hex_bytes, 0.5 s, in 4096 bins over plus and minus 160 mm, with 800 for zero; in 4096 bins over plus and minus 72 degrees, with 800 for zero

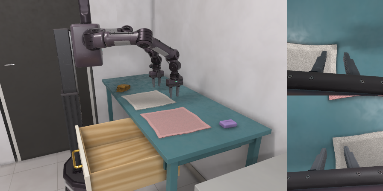R 203 512 1381, 0 100 0, -92 0 -39, 40. L 93 511 1622, 0 100 0, 92 0 39, 40. Base. Camera 1383, -1 35 94, 100 3 0

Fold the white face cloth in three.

7FF8219AA800800800A2D7D48089B4800800800A3C800800800
